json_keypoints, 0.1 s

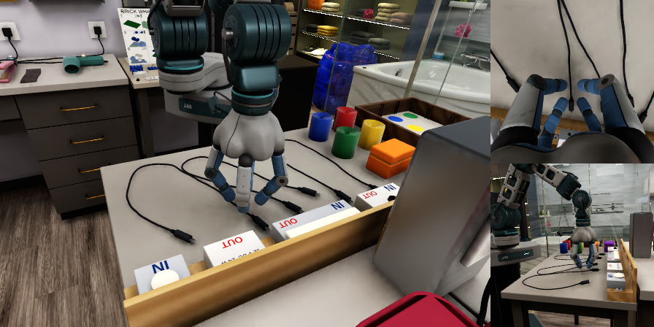R 500 240 38, 0 0 -100, -17 99 0, 33, tips 0 -26 158, 26 0 157, 0 26 158, -26 0 158. Base. Camera 907 334 360, -83 -20 -53, -26 96 5
{"arm": {"points": [499.8, 240.4, 157.6, 504.6, 213.9, 37.8, 495.9, 265.8, 37.5], "thumb": [0.0, -25.8, 157.6], "index": [25.7, 0.0, 157.5], "middle": [0.0, 25.9, 157.7], "ring": [-25.6, 0.0, 157.6]}, "base": [0.0, 0.0, 0.000]}

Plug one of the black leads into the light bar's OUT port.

{"arm": {"points": [512.0, 255.3, 153.5, 516.7, 228.4, 33.7, 508.3, 280.9, 33.4], "index": [25.1, 0.0, 157.4], "middle": [0.0, 25.4, 157.6], "ring": [-25.0, 0.0, 157.5]}, "base": [-0.2, 0.0, 0.000]}
